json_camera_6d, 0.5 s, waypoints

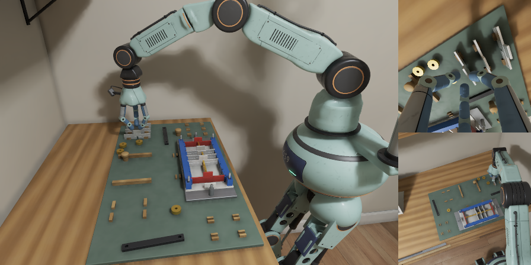R -233 -28 954, -1 88 47, 78 -29 56, 18, tips 0 -17 147, 15 9 146, -15 8 146. Base. Camera 1353, 2 -88 -47
{"arm": {"position": [-0.233, -0.028, 0.954], "rotation": [-0.628, -0.374, 0.683, 0.778, -0.287, 0.559], "gripper": 0.018, "thumb": [0.000, -0.017, 0.147], "index": [0.015, 0.009, 0.146], "middle": [-0.015, 0.008, 0.146]}, "base": [0.000, 0.000, 0.000]}

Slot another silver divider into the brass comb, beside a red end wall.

{"arm": {"position": [-0.233, -0.007, 0.966], "rotation": [-0.628, -0.375, 0.682, 0.778, -0.286, 0.559], "gripper": 0.019, "thumb": [0.000, -0.016, 0.146], "index": [0.015, 0.009, 0.146], "middle": [-0.015, 0.008, 0.146]}, "base": [0.000, 0.000, 0.000]}
